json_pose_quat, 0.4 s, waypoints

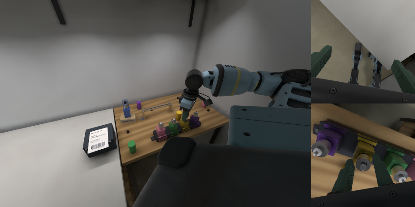R 275 -511 90, 1 0 -100, 0 100 0, 34. L 442 134 272, 0 0 -100, 0 -100 0, 110. Head -57 34. Camera 183 -74 460, 45 -69 -57, -84 -54 0
{"right": {"position": [0.275, -0.511, 0.090], "rotation": [0.004, 0.001, 1.000, 0.000], "gripper": 0.034}, "left": {"position": [0.442, 0.134, 0.272], "rotation": [0.000, 1.000, 0.001, 0.000], "gripper": 0.110}, "head": [-1.000, 0.601]}

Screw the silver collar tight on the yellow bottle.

{"right": {"position": [0.274, -0.511, 0.090], "rotation": [0.004, 0.002, 1.000, -0.001], "gripper": 0.000}, "left": {"rotation": [0.000, 1.000, 0.004, 0.000]}, "head": [-0.999, 0.601]}
